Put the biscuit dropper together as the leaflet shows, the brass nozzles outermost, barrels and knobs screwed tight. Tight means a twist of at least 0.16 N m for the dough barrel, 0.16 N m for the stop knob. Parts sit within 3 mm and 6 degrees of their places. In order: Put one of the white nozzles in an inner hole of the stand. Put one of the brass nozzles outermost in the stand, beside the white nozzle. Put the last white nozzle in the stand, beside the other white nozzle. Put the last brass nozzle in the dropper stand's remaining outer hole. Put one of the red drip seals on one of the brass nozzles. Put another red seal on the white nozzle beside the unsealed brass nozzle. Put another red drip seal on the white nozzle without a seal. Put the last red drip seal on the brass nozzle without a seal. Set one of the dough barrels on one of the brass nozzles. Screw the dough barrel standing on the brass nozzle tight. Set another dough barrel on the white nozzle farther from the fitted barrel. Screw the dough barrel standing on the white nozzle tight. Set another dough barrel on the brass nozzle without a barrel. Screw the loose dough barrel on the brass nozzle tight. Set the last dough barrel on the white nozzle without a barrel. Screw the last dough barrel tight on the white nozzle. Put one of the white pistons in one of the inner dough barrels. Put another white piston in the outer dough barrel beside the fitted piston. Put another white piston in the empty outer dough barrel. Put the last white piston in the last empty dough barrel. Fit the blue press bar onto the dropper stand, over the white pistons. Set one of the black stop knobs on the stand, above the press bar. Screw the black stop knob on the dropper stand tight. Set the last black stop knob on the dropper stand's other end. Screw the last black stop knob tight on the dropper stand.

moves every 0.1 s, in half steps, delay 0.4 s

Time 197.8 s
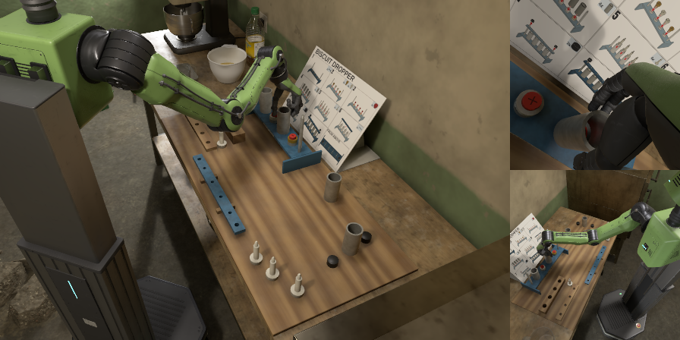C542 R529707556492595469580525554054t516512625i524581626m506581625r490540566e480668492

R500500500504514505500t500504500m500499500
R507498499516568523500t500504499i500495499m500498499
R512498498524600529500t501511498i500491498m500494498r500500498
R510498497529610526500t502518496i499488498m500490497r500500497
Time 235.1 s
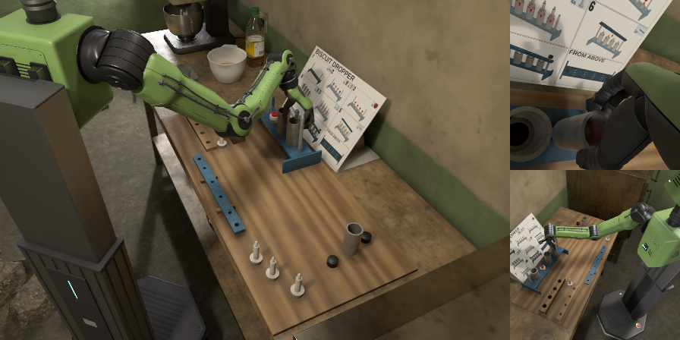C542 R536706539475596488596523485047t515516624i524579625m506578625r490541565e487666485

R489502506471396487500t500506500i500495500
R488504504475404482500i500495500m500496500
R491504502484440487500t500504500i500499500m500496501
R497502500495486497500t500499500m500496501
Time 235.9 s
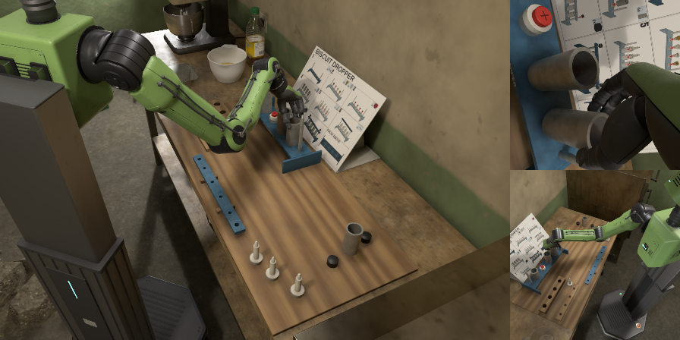C542 R536706539524586454559525577044t515518625i524579626m506576626r490541566e483672476

R506498492527606504500t501504500i500499500m500498500r500500501
R505498491523600499500t501498500i500502500m501501501r500500503
R503498495513562500500t500497500i500503500m500503501r500500502
R500500497503516500500t500496500i500504500m500504500
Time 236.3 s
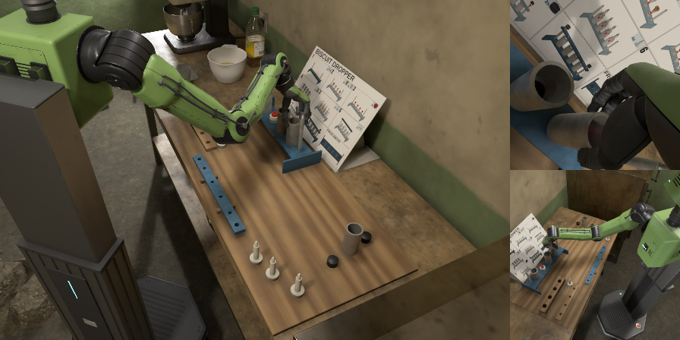C542 R536706539486594468593523528041t514520624i524576625m506575625r490541563e486668483

R497500503493460501500t500497500m500504500
R495500507482416500500t500496500
R495500507475396497500
R492500506472394492500t501505500i500496500m500496500r500500501
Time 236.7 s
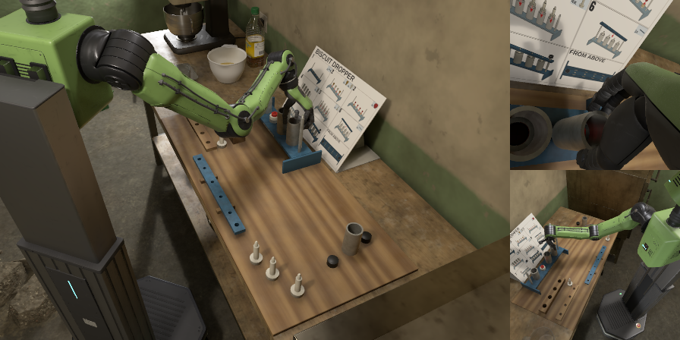C542 R536706539475596487596523485048t514516624i524580625m506578625r490541565e487666485

R489502506473396486500i500495500m500495500
R488504504473404483500i500495500m500495500
R491502502483440488500t500499500i500495500m500495500
R497502500495484497500t500503500i499497500m500498500
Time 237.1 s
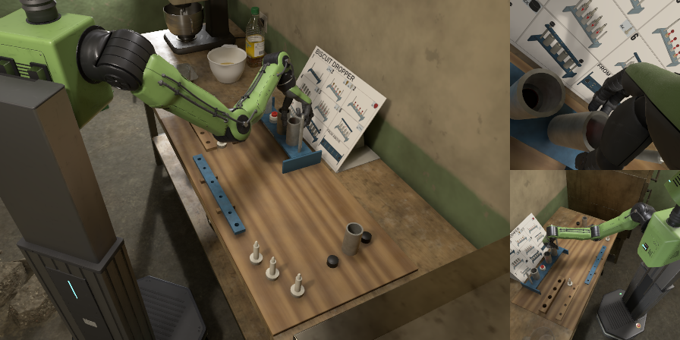C542 R536706539492593463589523539053t514513624i524581625m507581625r490541565e486668482

R503500500512538508500t500511498i499493499m500495498r500500497
R507498499522582518500t501519496i499490498m500492497
R509498495527602517500t502519496i499489498m499492497r500500497
R508498494527606511500t502514498i499493499m500494499
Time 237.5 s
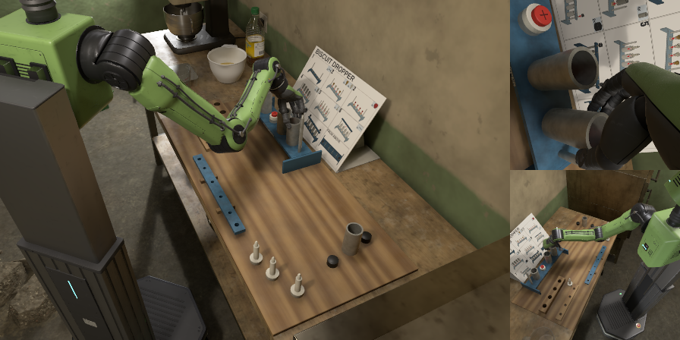C542 R536706539524586454559525577044t515517625i524577626m506575626r490541566e483672476

R506498492527608504500t501504500i500498500m500498500r500500501
R503498495524600501500t500499500i500501500m500501500
R502498496513564500500t500498500i500503500m500503500
R499500498503516500500t501497500i500504500m500504500
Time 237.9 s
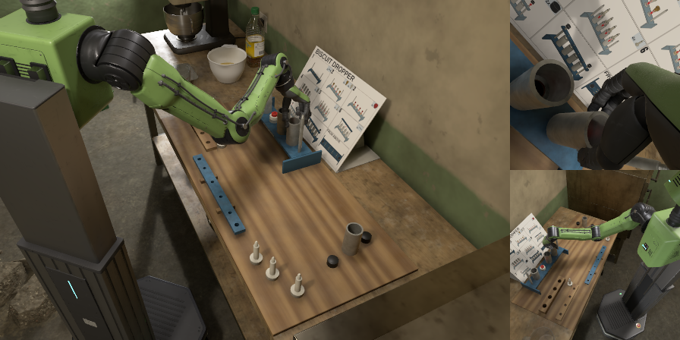C542 R536706539486594468593523528041t514519624i524576625m506574624r490541563e486668482

R497500503490460500500t501496500i500505500m500504500
R497500505482416500500i500503500m500503500
R495500507476396496500t500497500i500501500m500502500r500500501
R492502506472394492500t501506500i500496500m500496501r500500502
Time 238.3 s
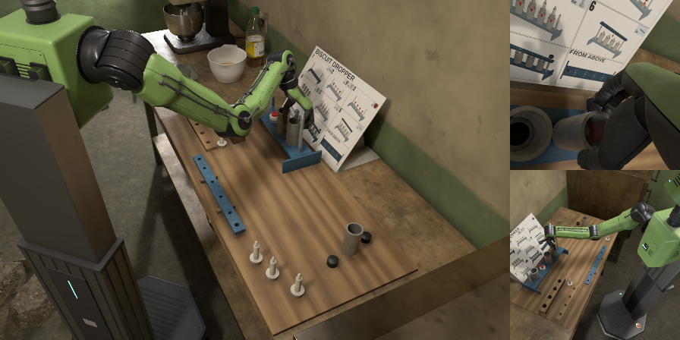C542 R536706539475596488596523484045t513517624i524578625m506577625r490541564e487666485

R490502503471396487500t501506500i500495500
R488502504473404483500i500495500m500495500
R491502502484440487500t500499500i500499500m500499500
R496502501493478495500t499507499i500497500m500497499r500500499
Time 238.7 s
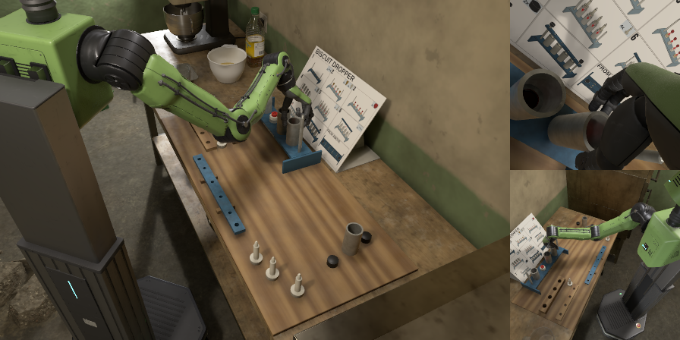C542 R536706539492593464589523539052t514513624i524582625m506580625r490541565e486668482

Rt500515497i499493499m500494498r500500497
Rt501520495i499490498m500491497
Rt501519496r500500497
R498500501500500500500t501520496i499489499m500491498r500500497
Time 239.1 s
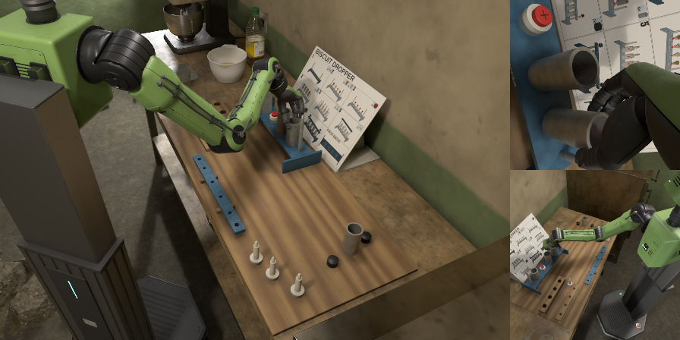C542 R536706539525585454558525578045t516517624i524579626m506576626r490541566e483672476

R501498502507522505500i499489499
R506498501517564514500r500500497
R510498500525594518500t502519496
R510498497527604514500r500501497
R508498494526606507500t502510498i500495499m500495499r500500499
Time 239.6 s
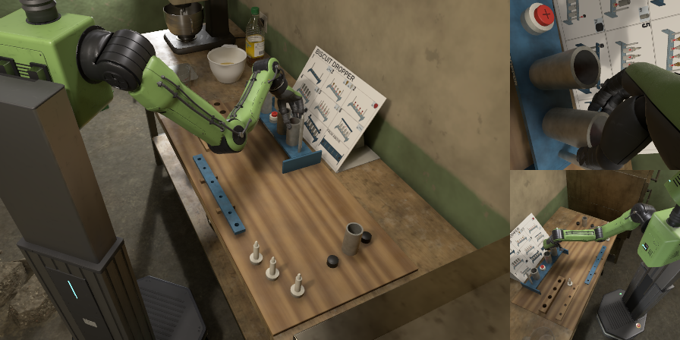C542 R536706539521587454562525575041t515520624i524577625m506575625r490541561e483672477

R505498493525608503500t500501500i500501500m500500501r500500502
R503500495518584500500t500499500i500502500m500502500
R502500496507542499500t500498500i500504500m500503500
R499500498497488500500t501497500i500505500m500503500
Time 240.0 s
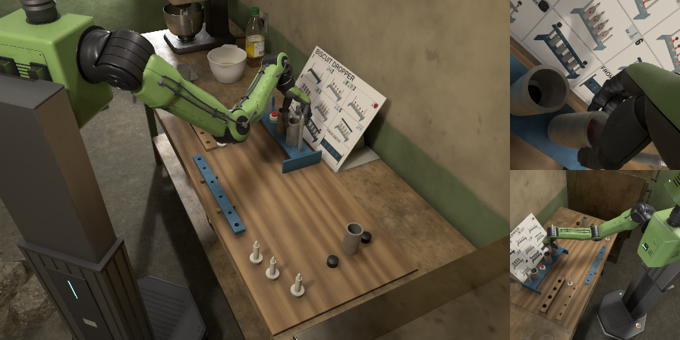C542 R536706539483595472595523519041t514519624i524576626m506575625r490541558e486667483

R497500503486434501500t501495500m500504500r500499501
R495502504477404498500i500501500r500499503
R494500505475394495500r500499504
R492502506473394489500t500506500i500495500m500495500r500500504
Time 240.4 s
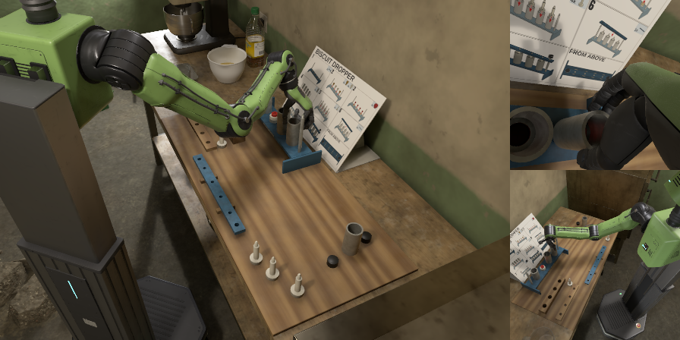C542 R536706539476596486597523490047t514517624i524580625m506578625r490541560e487666484

R489502506472396484500t500506500m500495500
R488502504477420485500i500495500m500495500
R493502504488460492500t500504500i500499500m500496500
R500500500503512503500i500498500m500499500
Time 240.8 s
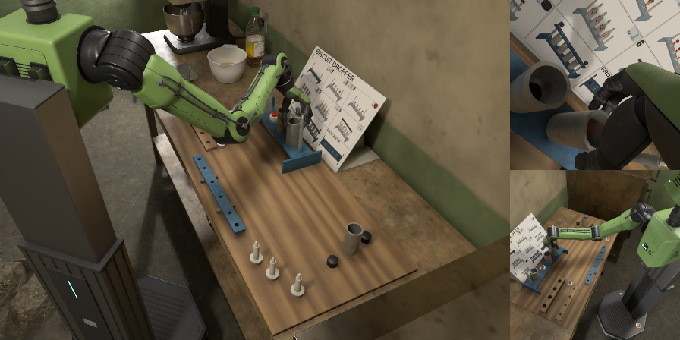C542 R536706539502591458580523555051t515514624i524581626m506580625r490540565e485670480

R507500499517564515500t500511498i499494499m500496499r500500498
R510500497527596517500t501518496i499490499m500492498r500500497
R509498495529604513500t502519496m500491498r500500497
R508498494526604507500t501509498i500496499m500496499r500500499
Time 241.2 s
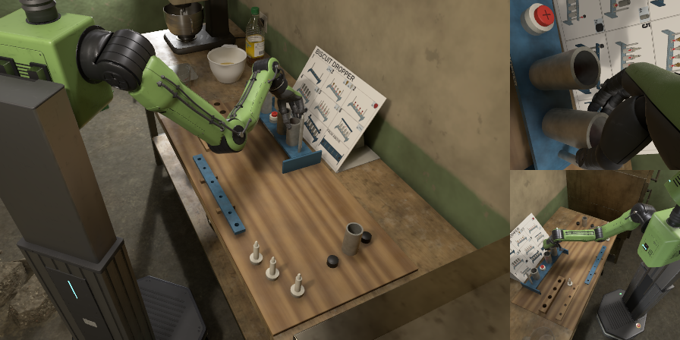C542 R536706539524586454558525577044t515518625i524578626m506576625r490540566e483672476

R506500492525606503500t500499500i500501500m500501500r500500502
R505500493518584500500t500498500i500503500m500502500
R502500496507542499500t500497500i500504500m500503500
R499500498497488500500t500496500i500505500m500504500
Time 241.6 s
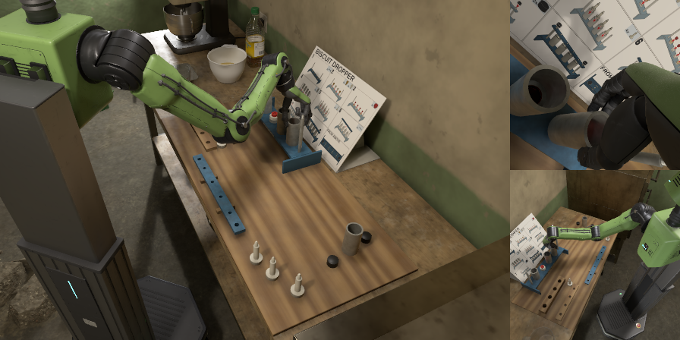C542 R536706539486594468593523528041t515520624i524577626m506575625r490540563e486668482

R497500505487434500500i500502500
R495500507477402498500t501496500r500500501
R492500506473394496500
R489502506473396489500t501506500i500495500m500496501r500500501
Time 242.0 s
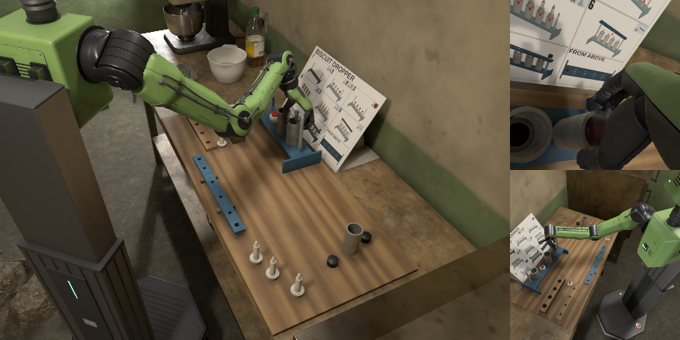C542 R536706539476596486597523489049t514516624i524581625m506579625r490540565e487666484

R488502507473396483500t500506500
R490502503477420485500i500495500m500495500
R496502501488460492500t500504500i500499500m500495500
R500500500503512503500i500497499m500498499
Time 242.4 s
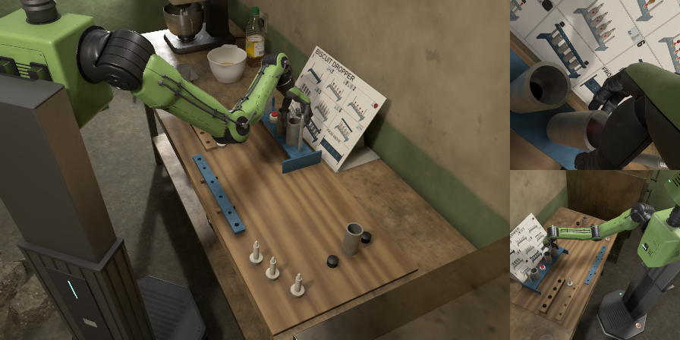C542 R536706539496592461585524547053t515513624i524581626m506581625r490540566e486669482

R504500499517564514500t500511498i499492499m500496499r500500498
R509498498527594517500t501518496i499489498m500492497r500500497
R509498495529604513500t503518496i499489499m500491498r500500497
R508498494528606508500t502509498i499495499m500496499r500500499
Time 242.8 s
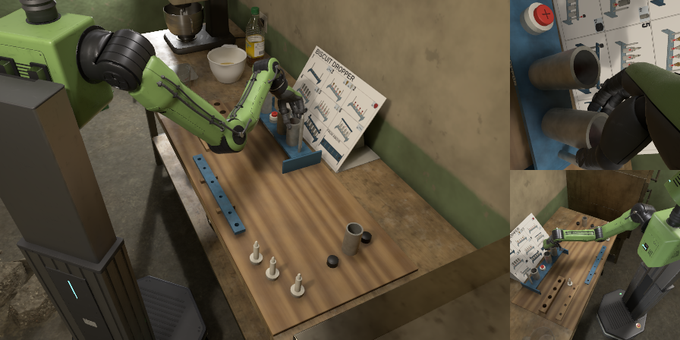C542 R536706539521586454562525575044t515518624i524579625m506576626r490540566e483672477

R506498492525608503500t501499500i500501500m500501500r500500502
R503498495518584500500t500498501i500503500m500502501
R500498497507540499500t500497500i500504500m500504500
R500500500497486500500t500497500i500505500m500504500
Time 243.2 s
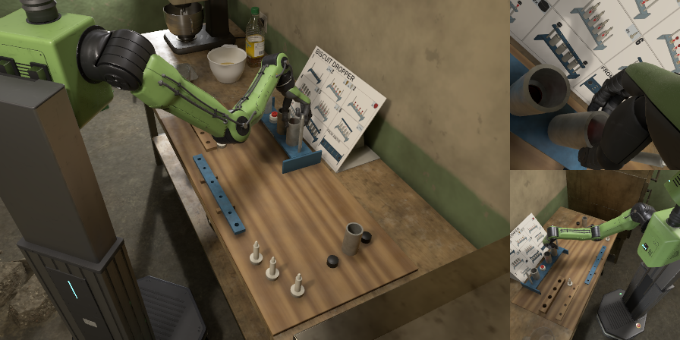C542 R536706539483595472596523519041t514520624i524577625m506575625r490540563e486667483

R497500503486434501500t501497500i500502500m500503500
R495500507477404498500t501496500m500502500
R492500506475396495500r500500501
R491502505473396489500t501506500i500495500m500495500
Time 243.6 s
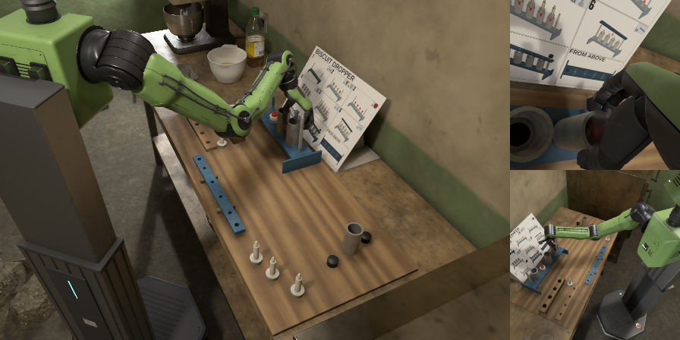C542 R536706539476596486597523490049t514516624i524581625m506579625r490540565e487666484

R488504504472396484500t500506500m500496500
R490504503477418485500t500505500i500495500m500496500
R494502502490460490500t500499500i499500500m500496500
R501500502504512502500t500501500i500499500m500500501
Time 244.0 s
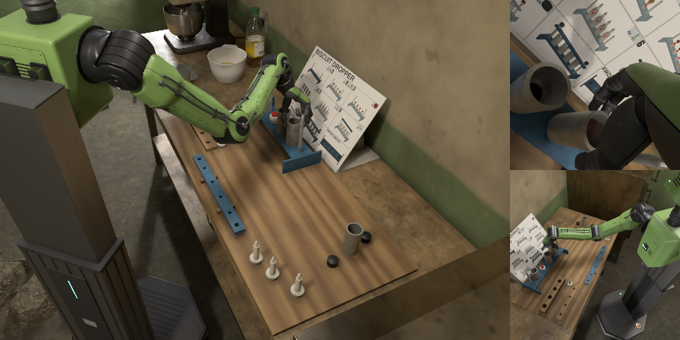C542 R536706539496592461585523547053t515513624i524581625m506581625r490540566e486669482

R507498499517564515500t500508499i500496500m500498500r500500499
R509498498525596518500t501516497i500492499m500494498r500500497
R509498495527604514500t502520496i499490499m500490497
R508498494526604507500t501509499i499496500m500496499r500500499
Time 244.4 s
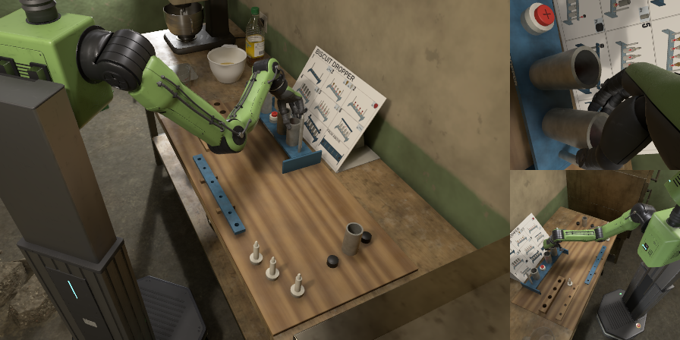C542 R536706539524586455559525577045t515517624i523579625m506576625r490540566e483673476

R506498492525606503500t501499500i500501500m500501501r500500502
R502498493518584500500t501497500i500503500m500503501
R502498496509542498500t501496500i500504500m500504501
R500500500497486500500t500496500i500505500m500504500
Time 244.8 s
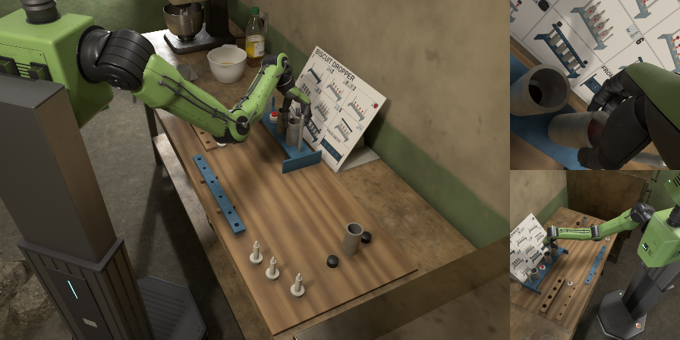C542 R536707539483594472595523519041t514520624i524577626m506575625r490540563e486667483

R497500503486434501500t500496500i500502500
R494500505477404498500
R492500506475396495500t500498500
R492502506473396489500t500506500i500495500m500494500r500500501
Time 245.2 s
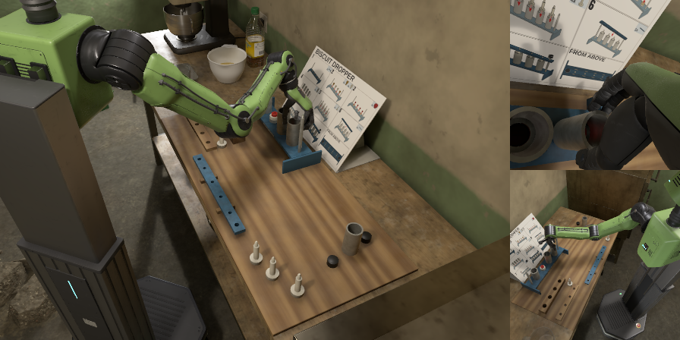C542 R536706539476596486597523490050t515515624i524581626m506580626r490540565e487666484

R489504506472396484500t500506500
R490504503477418485500i500495500m500494500
R494502502488460492500t500504500i500499500m500496500
R496500501i500497500m500497499
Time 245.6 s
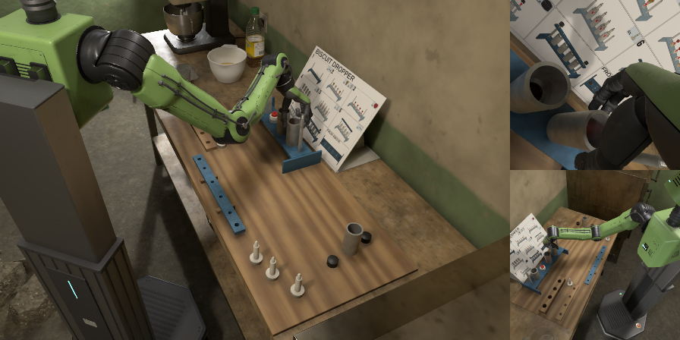C542 R536706539502591459581523554051t515514624i524580626m506580626r490540566e485670480

Rt500511498i499493499m500494498r500500497
Rt501518496i499489498m500491497
R500500500507524505500t501519496i499489498m500490497r500500497
R506498501519564513500t501520496i499488498m500489497r500500497
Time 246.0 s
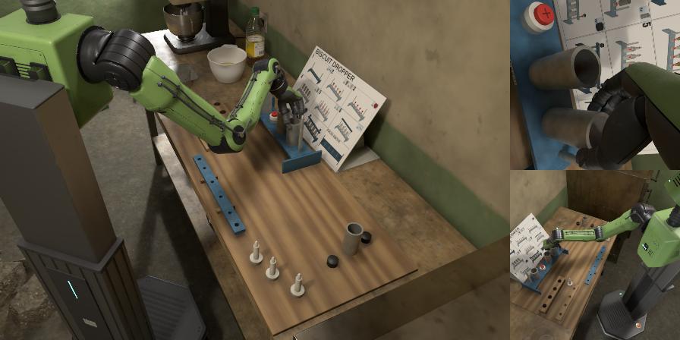C542 R536706539525585454557525578044t515518625i524579626m506575626r490540566e483673476

R507496499525594518500t502519496r500500497
R507496496527604514500t503519496r500500497
R506496495528606508500t502510499i500494500m500495499r500500499
R504496492525608503500t501500500i500501500m500500501r500500502
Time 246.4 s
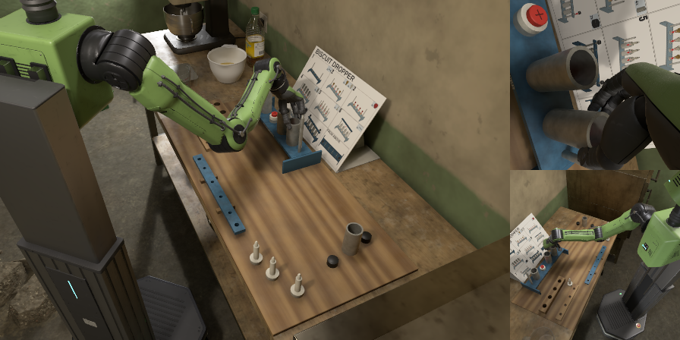C542 R536707539516588455566524571041t514520624i524577625m506574625r490540563e483672477

R501498494518586500500t501499500i500502500m500502500
R500500497510544500500t501497500i500503500m500502500
R500500500497488500500t501496500i500504500m500503500
R498500504486436501500t501494500i500504500m500505500r500500501
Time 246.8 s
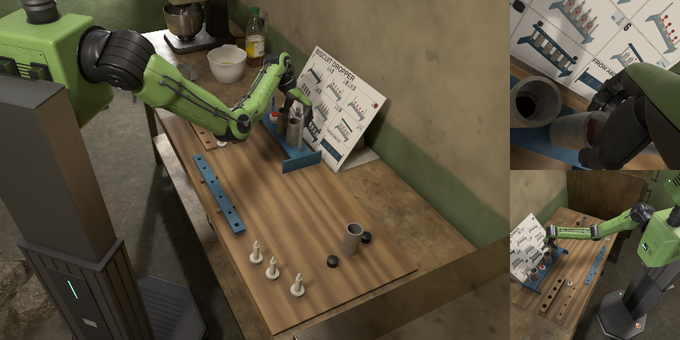C542 R536706539478596480597523502042t513519624i524577626m507575625r490540561e487667484

R497500505477404498500t501496500i500501500r500500502
R494500505475394495500m500502500r500500503
R491502505473396489500t501506500i500495500m500495500r500500503
R488502504472396484500i500495500
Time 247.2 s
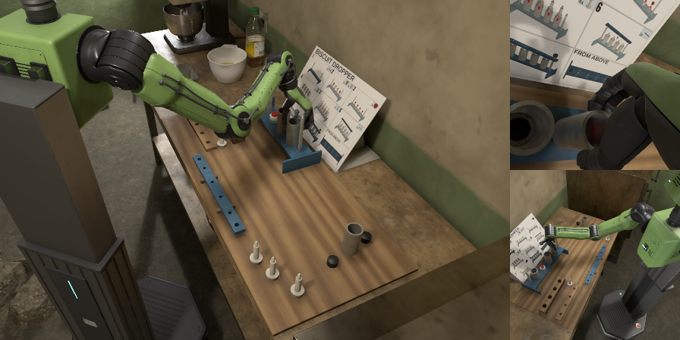C542 R536707539478595479597523504051t514515624i524581626m507579626r490540562e487667484

R490502503477420485500i500495500m500495500
R494502502488460492500t500504500i500499500m500495500
R501500502504512505500i499497499m500498499
R506500501517564515500t500511498i499493499m500495498r500500497
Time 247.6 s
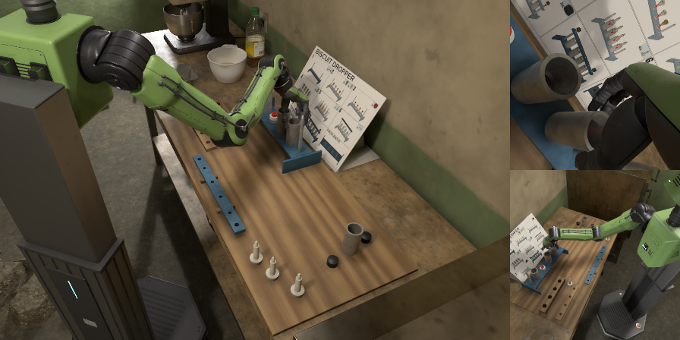C542 R536706539507590457575524561048t515516624i524579626m507579626r490540566e485670480

R509498498527594517500t502518496i499489498m499492497
R509498495529604513500t503519496r500500497
R508498494528606508500t502509499i500495500m500496500r500501500
R505498493525608503500t500499500i500501500m501501500r500500502
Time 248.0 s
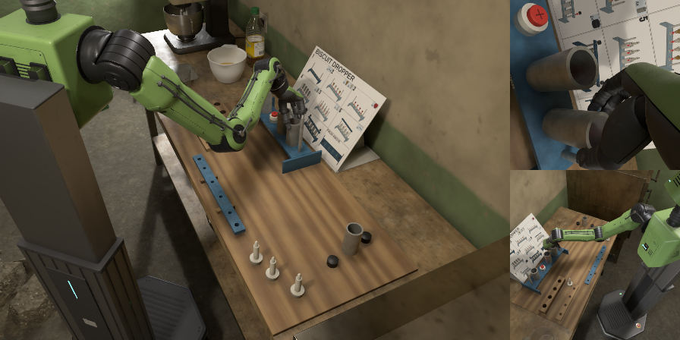C542 R536707539511589455572524565042t514519624i524577625m507575625r490540565e484671479

R503498495518584500500t500498500i500503500m501502500
R502498499507540499500t500497500i500504500m500503500
R498500501497486500500t501496500i500505500m500504500
R497500503487436500500i500502500
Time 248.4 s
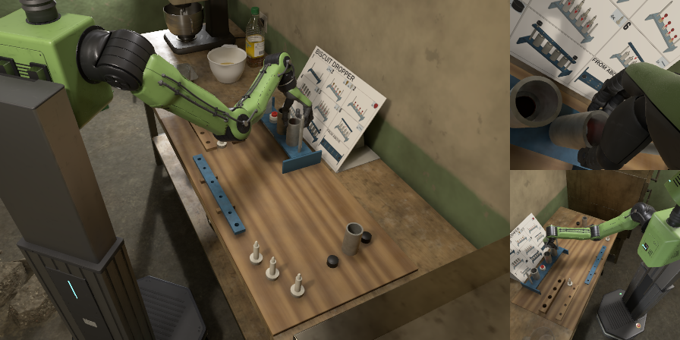C542 R536707539478596481597523501042t514519624i524577626m506575625r490541564e487667484

R495500504477404498500t501497500m500503500
R494500505473394496500r500500501
R491502505473396489500t501506500i500495500m500496501
R488502504473396483500t501506500
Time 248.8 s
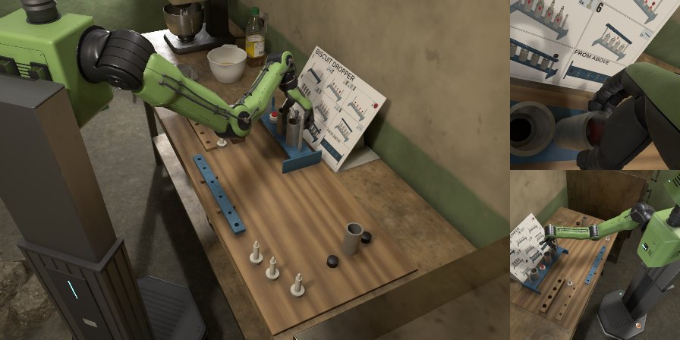C542 R536707539479595479597523504051t514514624i524582625m507580625r490540565e487667484

R490502503477420485500t500505500i500495500m500495500
R494502502488460492500t500504500i500499500m500495500
R501500502503512503500t500506499i500496499m500497499r500500499
R506500501517564515500t500514497i499492499m500494498r500500497
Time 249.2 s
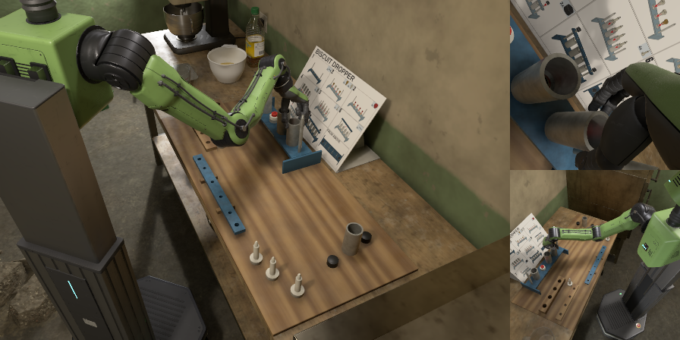C542 R536706539513588455569524568046t515518624i524579625m507578625r490540566e484671478

R509500498527594517500t501520495i499489498m499492497
R509498495529604513500t502519496r500500497
R508498494528606508500t501509499i500496500m500496500r500500499
R506498492524608504500t500499500i500501500m501500500r500500502
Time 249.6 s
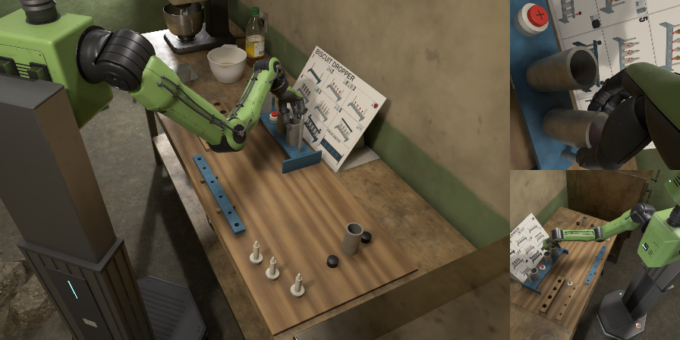C542 R536707539511589455572524566042t515519624i524577625m507575625r490540565e484671479

R504500492518584500500t500498500i500503500m501502500
R502500496509540498500t500497500i500504500m500503500
R498500501497486500500t501496500i500505500m500504500
R497500505486434501500i500502500
